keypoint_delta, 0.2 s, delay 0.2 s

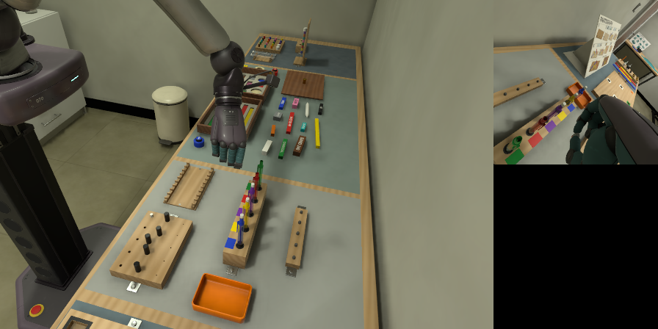R -1 481 574, 0 100 0, 11 0 -99, 0, tips 17 36 106, 19 55 107, 7 44 68, -10 41 61, -21 40 55. Base. Camera 649, 3 64 77, 100 -5 0

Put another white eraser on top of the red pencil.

R551512495500500506501500497t501502499i500498499m500500500r500500500l501500500 B500500500
